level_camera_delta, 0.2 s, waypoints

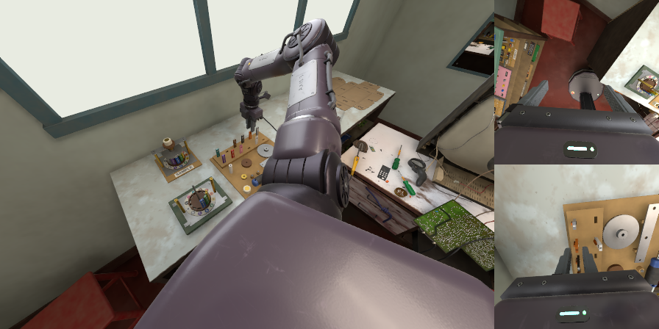R 18 521 665, -1 100 0, 63 1 -77, 22. L -474 276 -43, 0 100 0, 45 0 89, 110. Base. Head -63 50. Camera 612, 0 77 63, 100 0 0

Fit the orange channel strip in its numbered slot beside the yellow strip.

R500502500500500500500 L499500500 B501500501 E505498
